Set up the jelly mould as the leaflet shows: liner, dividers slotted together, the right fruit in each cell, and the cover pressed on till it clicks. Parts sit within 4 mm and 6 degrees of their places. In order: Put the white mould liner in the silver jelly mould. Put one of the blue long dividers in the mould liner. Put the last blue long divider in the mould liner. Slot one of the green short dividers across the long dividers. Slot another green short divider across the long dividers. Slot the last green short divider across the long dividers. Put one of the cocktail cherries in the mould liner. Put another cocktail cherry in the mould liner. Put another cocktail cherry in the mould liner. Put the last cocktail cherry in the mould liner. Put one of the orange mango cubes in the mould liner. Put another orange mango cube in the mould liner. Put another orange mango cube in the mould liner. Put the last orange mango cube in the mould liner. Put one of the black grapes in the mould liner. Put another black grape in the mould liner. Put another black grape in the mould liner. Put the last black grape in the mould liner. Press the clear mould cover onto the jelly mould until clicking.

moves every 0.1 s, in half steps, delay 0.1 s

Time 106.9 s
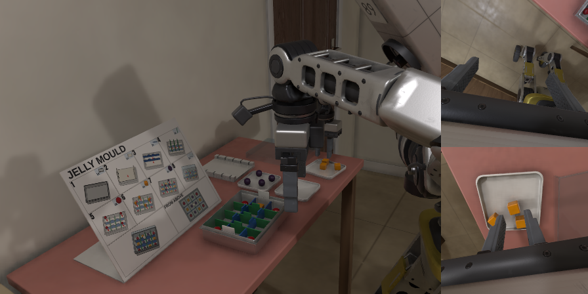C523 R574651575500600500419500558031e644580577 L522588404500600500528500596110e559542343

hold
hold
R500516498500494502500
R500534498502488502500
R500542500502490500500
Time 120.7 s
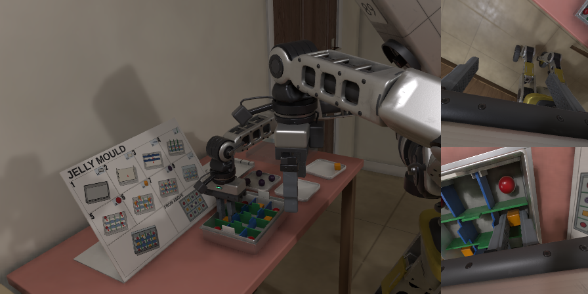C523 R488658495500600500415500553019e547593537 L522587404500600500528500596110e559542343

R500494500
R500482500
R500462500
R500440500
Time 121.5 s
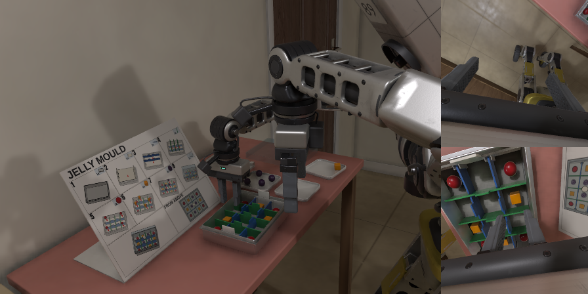C523 R494644500499600500414499551031e551586546 L522588404500600500528500596110e559542343

R604498579500488498500
R603502581500488498500
R603502581500488498500
R605502582500486498500
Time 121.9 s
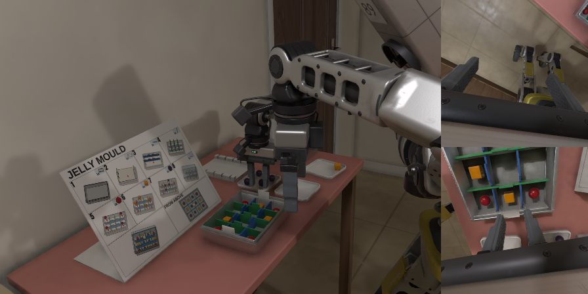C523 R516643517498600500410499543031e569585567 L522587404500600500528500596110e559542343

R605502582500486498500
R603502581500488498500
R604502579500488498500
R606502580500486498500
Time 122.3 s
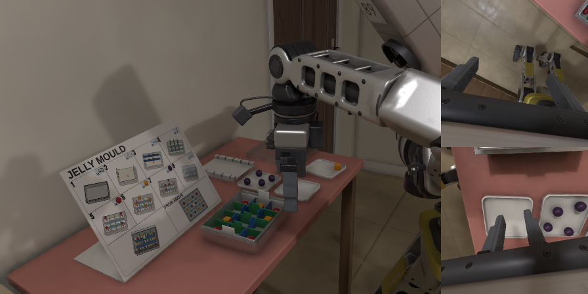C523 R538643535498600500406499534031e595585580 L522587404500600500528500596110e559542343

R605502582500486498500
R603502581500488498500
R604502579500488498500
R604504579500486498500
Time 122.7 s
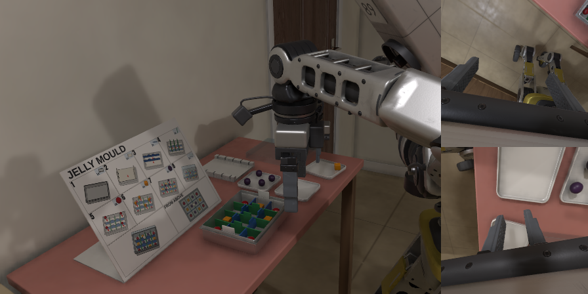C523 R561643552499600500403499525031e627582582 L522587404500600500528500596110e559542343

R595512574500488498500e616488456
R580524563500490498500e589494457
R557532545
R530532524500496498500
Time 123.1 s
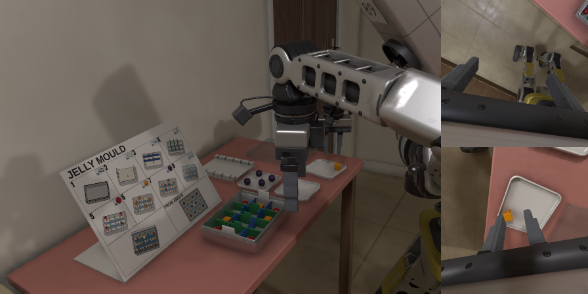C523 R581646568499600500401499516031e653579573 L522587404500600500528500596110e559542343

R510524510
hold
hold
hold
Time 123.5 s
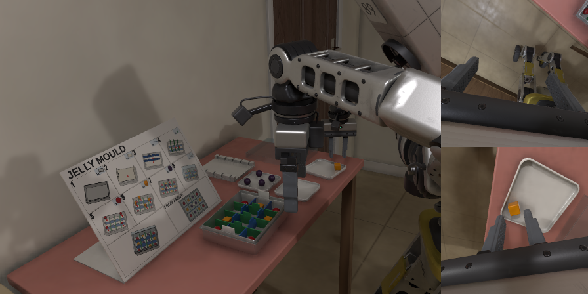C523 R585651571500600500401500514031e655578571 L522587404500600500528500596110e559542343

hold
R500516500500494500500
R498532498500490500500
R500540498
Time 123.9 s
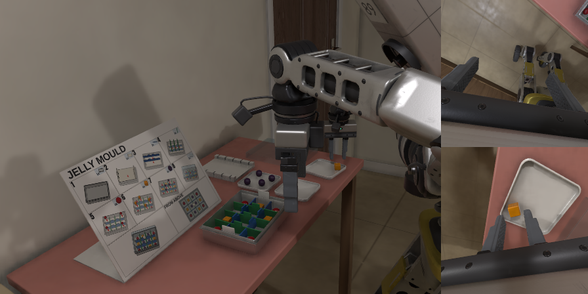C523 R585653571500600500401500512031e655578571 L522587404500600500528500596110e559542343

R500538500500498500500
R500524502
R500508500
hold
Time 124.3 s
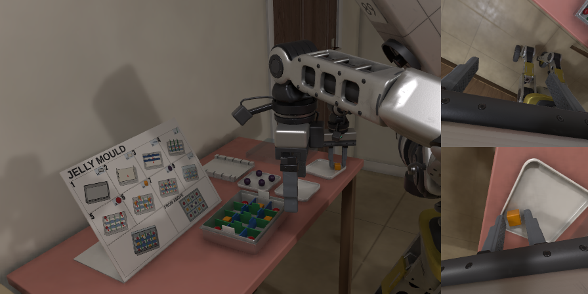C523 R585660571500600500400500510031e652578573 L522587404500600500528500596110e559542343

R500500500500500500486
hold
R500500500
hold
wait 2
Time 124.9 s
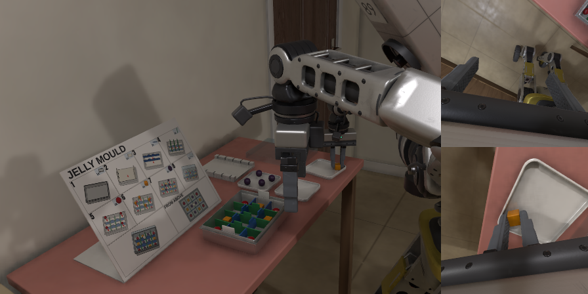C523 R585660571500600500400500510019e652578573 L522587404500600500528500596110e559542343

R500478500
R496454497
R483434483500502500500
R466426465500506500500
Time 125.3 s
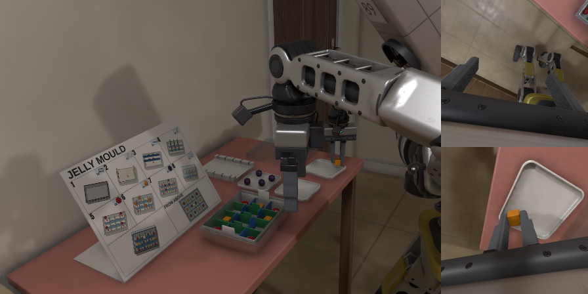C523 R584653571500600500400500510019e654577572 L522587404500600500528500596110e559542343

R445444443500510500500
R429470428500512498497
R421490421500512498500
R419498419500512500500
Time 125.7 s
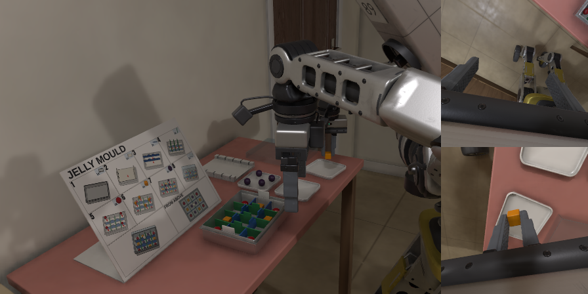C523 R572643558500600500402500517020e643579577 L522587404500600500528500596110e559542343

R419500419500512502500
R419500420500512502500e368508513
R421502419500512500500
R421500421500512500500
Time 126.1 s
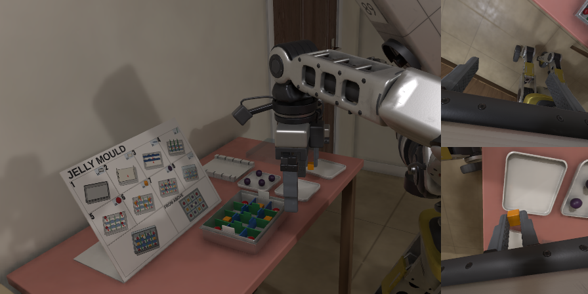C523 R554643540500600501403500526019e615583583 L522587404500600500528500596110e559542343

R421500419498510502500
R419500419500510502500
R421500419500512502500
R421500421500512502500
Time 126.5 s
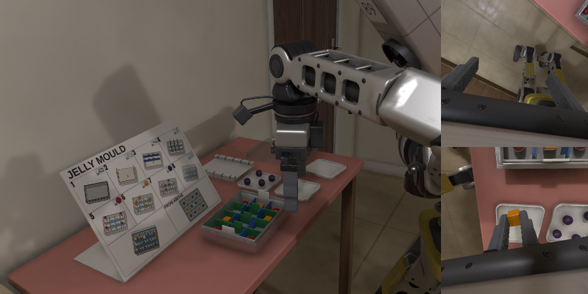C523 R537643522501600501406500534019e587585577 L522587404500600500528500596110e559542343

R421500421500512502500
R421500419500512500500
R419500419500510500500e416498424
R419500420500510502500e425496420
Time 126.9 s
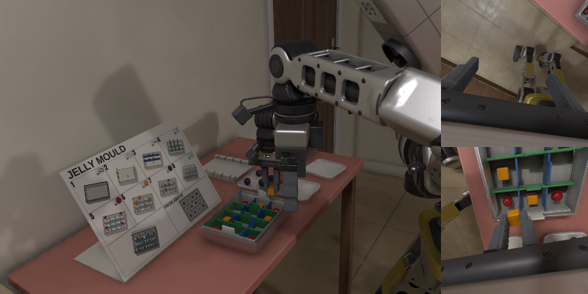C523 R519643504501600501410501543019e565586564 L522587404500600500528500596110e559542343

R421500421500512502500
R421500421500512502500
R424502425500510502500
R430502435500508502500
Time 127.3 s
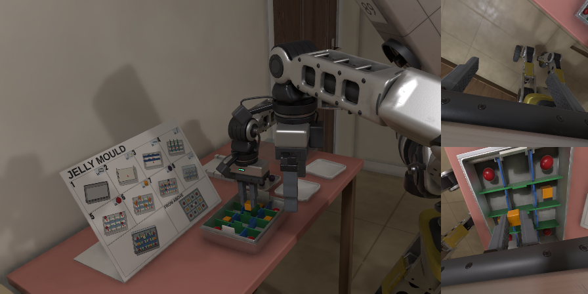C523 R502643487501600501414500550019e550586544 L522587404500600500528500596110e559542343

R450502452
R468502472
R484502489
hold
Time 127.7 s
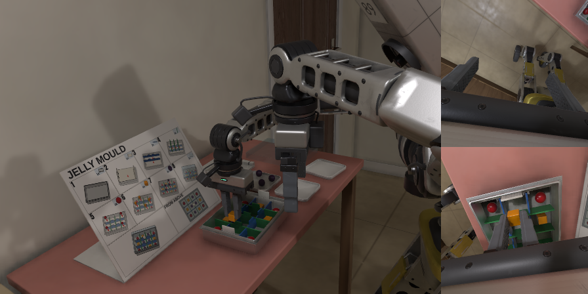C523 R493643478501600501415500553019e543586529 L522587404500600500528500596110e559542343

hold
hold
R500516502498502502500
R500532502
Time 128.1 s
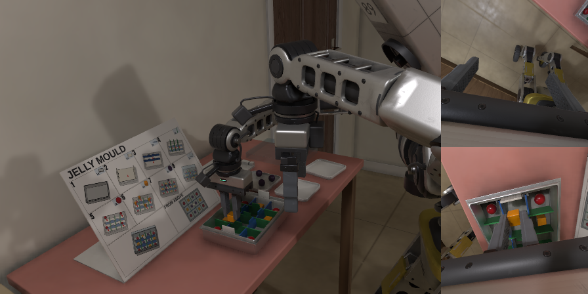C523 R492644478500600500415500553019e543586528 L522587404500600500528500596110e559542343

R500544502
R500548500
R500542500
R498534500
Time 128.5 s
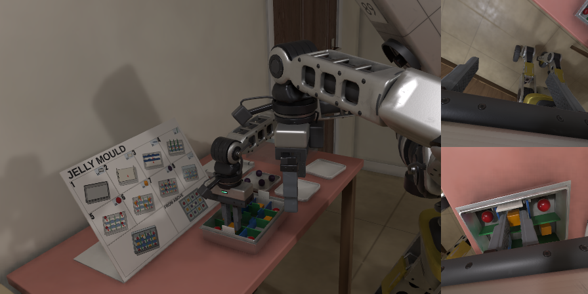C523 R493653478500600500415500553019e544591529 L522587404500600500528500596110e559542343

R500524500
R500516500
R500508500
hold
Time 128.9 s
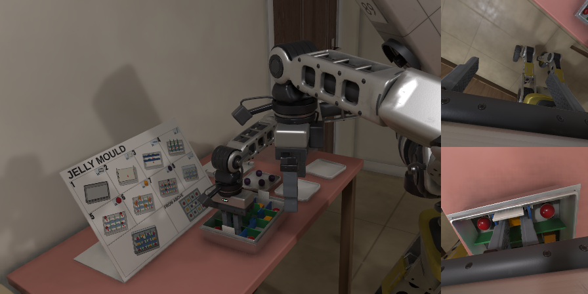C523 R492658478500600500415500553019e544593528 L522587404500600500528500596110e559542343

hold
hold
R500500502500500500503
hold
R500498500
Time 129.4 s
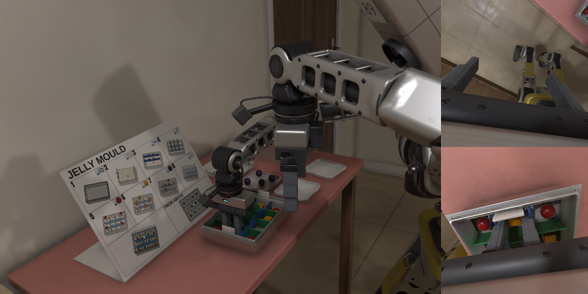C523 R492658478500600500415500553022e544594528 L522587404500600500528500596110e559542343

R500488500
R500472500
R500450500
R503434505500500500512
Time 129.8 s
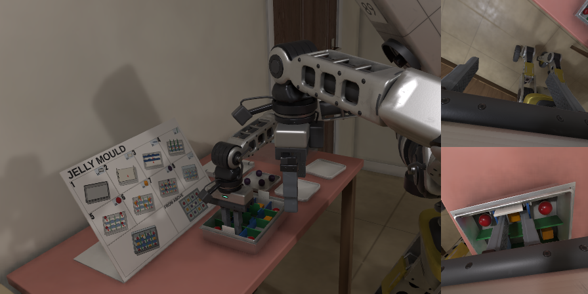C523 R492654478500600500415500553022e544592528 L522587404500600500528500596110e559542343

R514442537500498500500
R525462574
R532482595500496500500
R535494600500496498500
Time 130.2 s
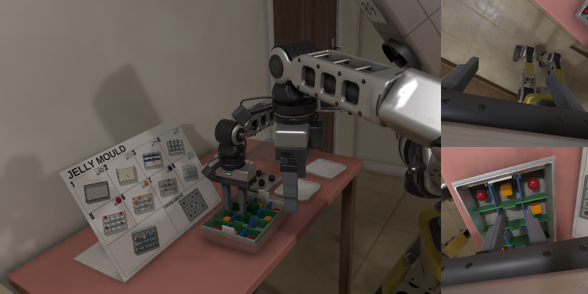C523 R496643489499600500415499552034e546586537 L522587404500600500528500596110e559542343

R535500600500496498500
R535500602500496498500
R535500602500496498500
R535500600500496500500
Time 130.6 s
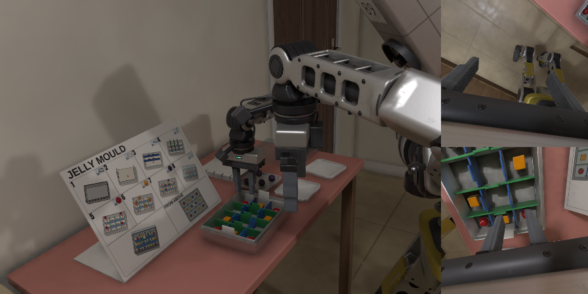C523 R504643511500600500413500550034e557586556 L522587404500600500528500596110e559542343

R535500600500496500500
R535500600500496498500
R535504600500496498500
R535508598500496498500
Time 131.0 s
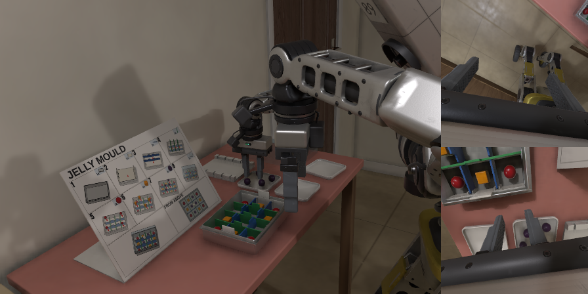C523 R511643533500600499412500547034e572585569 L522587404500600500528500596110e559542343

R533520589502496500500
R525530574502496500500
R516532546
R507528519
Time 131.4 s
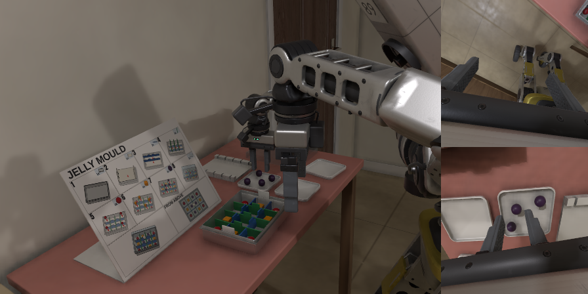C523 R518648550500600500410500544034e584586576 L522587404500600500528500596110e559542343

R501516504
R500506500
hold
hold
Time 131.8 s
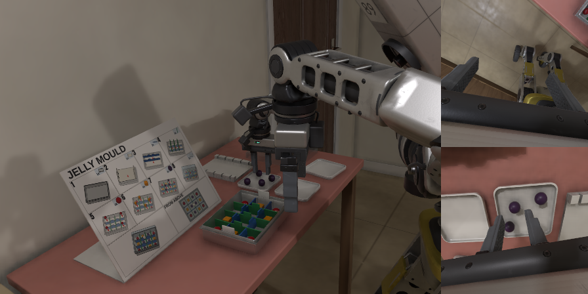C523 R518651552500600500410500544034e586588577 L522587404500600500528500596110e559542343

R496516497
R494532497498500500500
R496542497
R500540500
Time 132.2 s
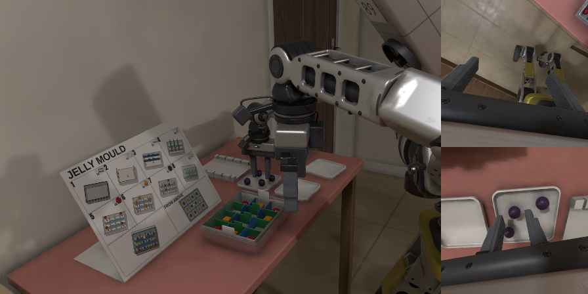C523 R517655551500600499410500544034e585589576 L522587404500600500528500596110e559542343

R502526500
hold
hold
R500498500500500500486
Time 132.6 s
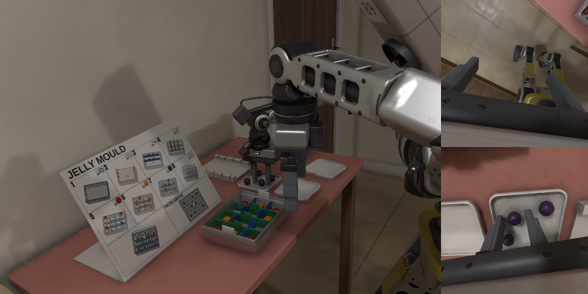C523 R518660551500600499410500544034e584591576 L522587404500600500528500596110e559542343

hold
hold
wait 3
R500480500e498484502
R499456496
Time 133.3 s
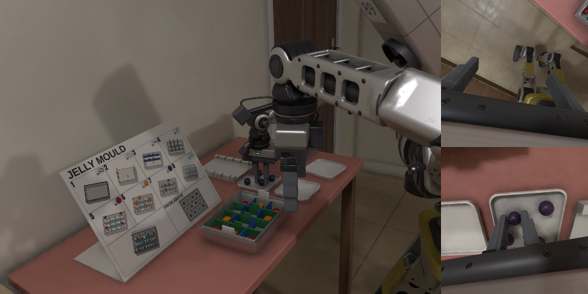C523 R518660551500600499410500544021e584591576 L522587404500600500528500596110e559542343

R491434482500502500500
R482428464500504500500
R468444439500506500500
R459468420500506498500
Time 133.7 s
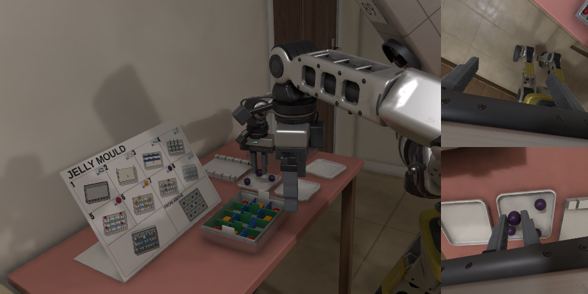C523 R516647547500600499411500545021e582586575 L522587404500600500528500596110e559542343

R455486411502504498500
R453496408502506500500
R453500408500506500500
R455500409500506500500
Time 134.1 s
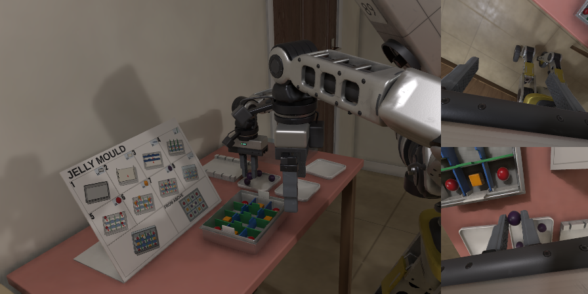C523 R506643529500600501413500549021e568585566 L522587404500600500528500596110e559542343

R458502415500504502500
R464502427500504502500
R475502449
R483502469
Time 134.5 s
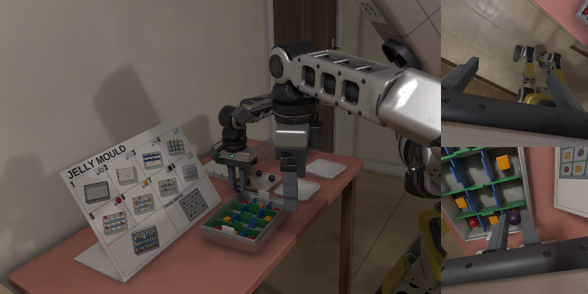C523 R497643510500600500415500552021e555586553 L522587404500600500528500596110e559542343

R492502486
R499500496
hold
hold
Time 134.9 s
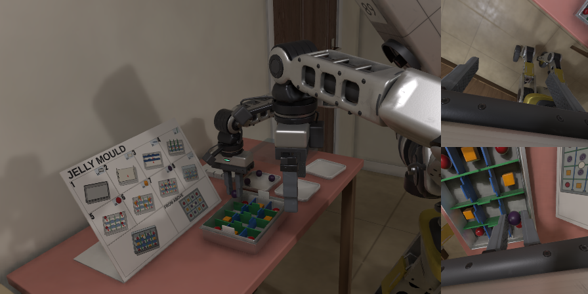C523 R495643506500600500415500553021e553586549 L522587404500600500528500596110e559542343

R500514502
R500532502500502502500
R500546502
R500550500
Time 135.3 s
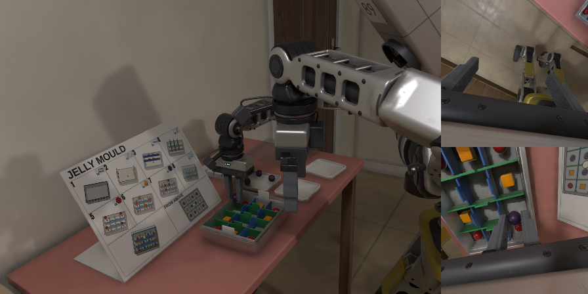C523 R495648506499600500415499553021e553588549 L522587404500600500528500596110e559542343

R500542498
R500532500
R500524500
R500518500
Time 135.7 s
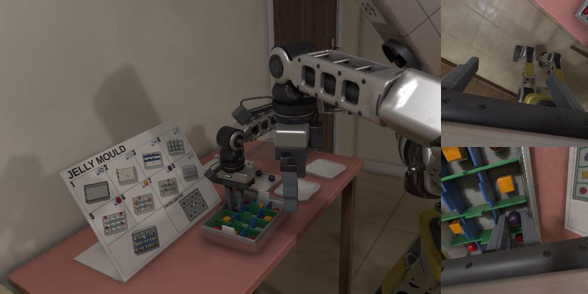C523 R495656506500600500416499553021e553592549 L522587404500600500528500596110e559542343

hold
R500502500
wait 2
R500500500500500498504
hold
